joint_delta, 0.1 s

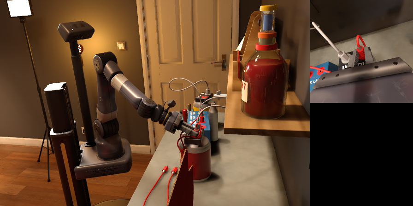R joints 57 18 97 78 30 -94, 444 -398 223, 82 -36 -45, -40 -92 2, 20. Torso joints 397. Base. Camera 171 -1407 733, 11 94 -34, 99 -14 -8

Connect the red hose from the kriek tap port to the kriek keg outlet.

R499500496489501513480
